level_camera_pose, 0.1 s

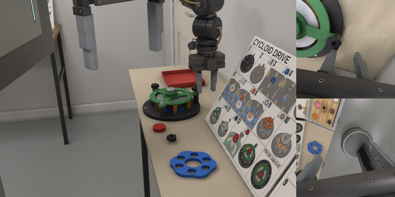R -40 133 505, 0 100 0, -74 0 -68, 110. L 176 439 1120, 0 100 0, 97 0 24, 38. Base. Camera 511, -2 38 92, 100 5 0
R490533376500600500426500432110 L544610530500600500597500524038 B500500500

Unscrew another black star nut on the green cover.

L546610534500600500597500524038
